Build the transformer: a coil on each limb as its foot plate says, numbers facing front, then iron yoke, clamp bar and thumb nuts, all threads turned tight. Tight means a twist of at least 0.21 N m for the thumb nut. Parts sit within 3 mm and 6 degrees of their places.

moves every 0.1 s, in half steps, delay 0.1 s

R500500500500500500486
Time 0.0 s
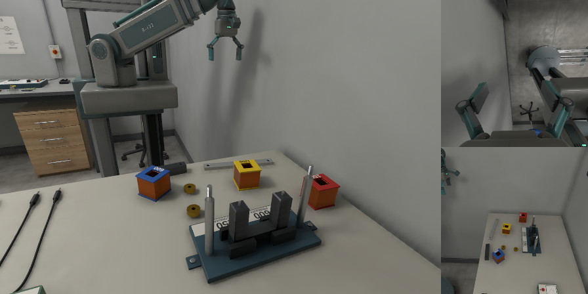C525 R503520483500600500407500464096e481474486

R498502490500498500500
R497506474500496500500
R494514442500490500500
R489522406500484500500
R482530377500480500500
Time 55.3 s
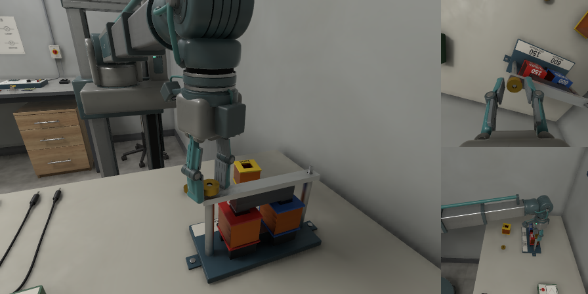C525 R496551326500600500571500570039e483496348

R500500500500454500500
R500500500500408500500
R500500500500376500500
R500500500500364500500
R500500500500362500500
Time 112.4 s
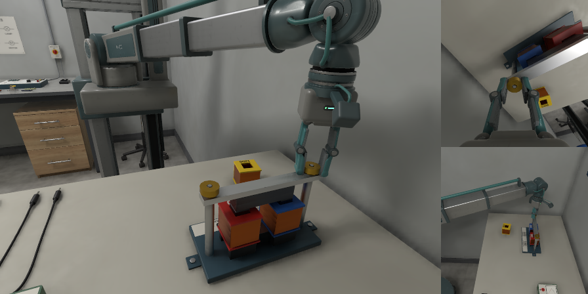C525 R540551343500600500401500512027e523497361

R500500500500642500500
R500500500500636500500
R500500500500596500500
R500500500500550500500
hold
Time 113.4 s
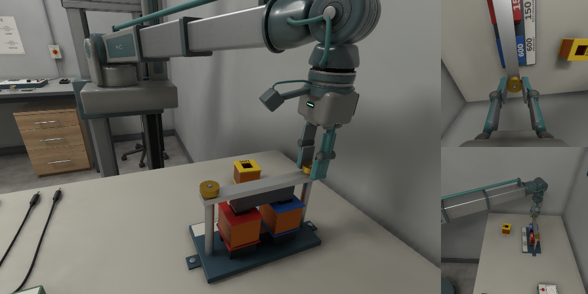C525 R540551343500600500475500597027e523497361

hold
hold
hold
hold
R498500500500502500518
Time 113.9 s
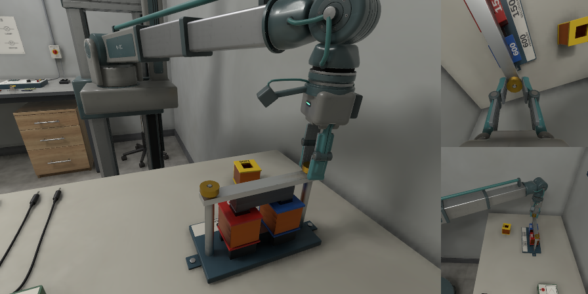C525 R540551343500600500498500600028e523497361

hold
hold
hold
hold
hold
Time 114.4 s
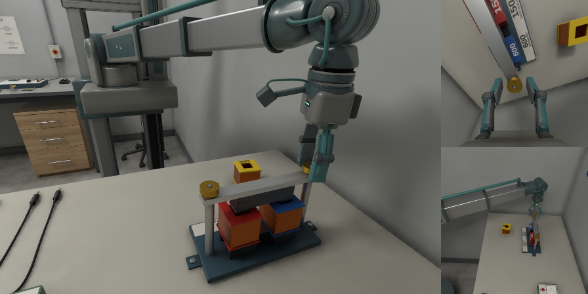C525 R540551343500600500499500600046e523497361

R502492500
R502480500
R500456502
R498428506
R491406522500500500540
R483398546500500500540
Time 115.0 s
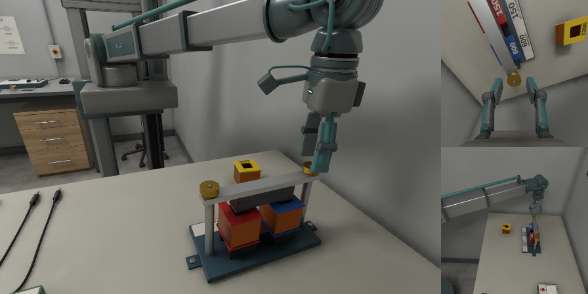C525 R540545343500600500499500600046e523491361

R474406567500500500540
R468422581500500500540
R472452571500500502537
R483488548
R493512522
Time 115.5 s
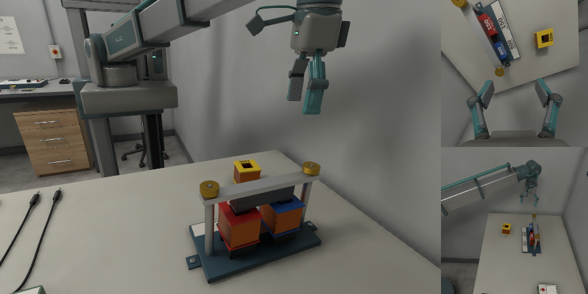C525 R535526357500600500499500600085e517475374

R498514506
hold
hold
hold
hold
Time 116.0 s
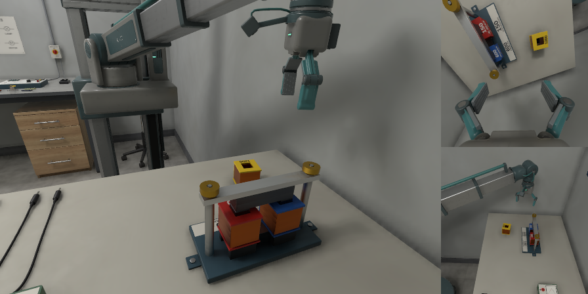C525 R534527360500600500499500600096e516476377

hold
hold
hold
hold
hold
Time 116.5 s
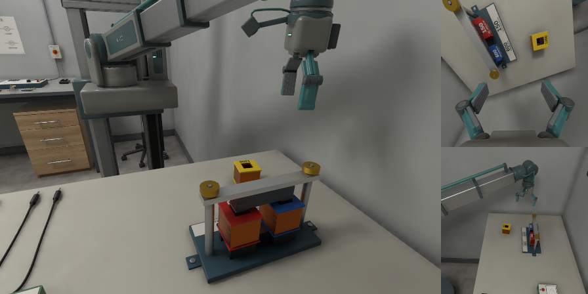C525 R534527359499600500499500600096e516476377

done
